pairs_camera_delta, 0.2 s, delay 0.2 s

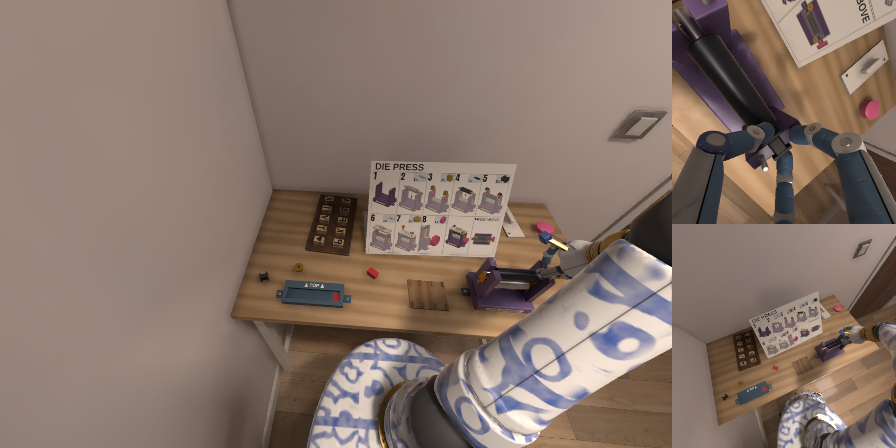R 540 111 684, 4 30 95, 90 -42 9, 21, tips 0 -20 146, 13 7 144, -19 12 147. Base. Camera 744, 0 -65 -76

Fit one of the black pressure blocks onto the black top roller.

position x=+0 y=+0 z=+0 grip=+4 thumb thumb_x=+0 thumb_y=-2 thumb_z=+0 index index_x=+2 index_y=+1 index_z=+0 middle middle_x=-1 middle_y=+1 middle_z=+0 | base forward=+0 left=+0 turn_left=+0.0
